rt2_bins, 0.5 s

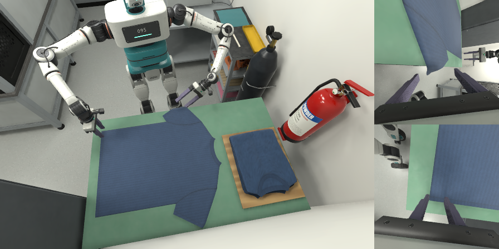R 496 -400 842, 0 0 -100, 99 -14 0, 49. L 430 134 819, 14 -85 -50, 8 -49 87, 115. Base. Camera 1113 -24 1823, -45 12 -88, 30 95 -2

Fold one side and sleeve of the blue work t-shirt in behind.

0 128 128 111 128 128 128 179 130 114 120 128 128 127 36 128 128 128
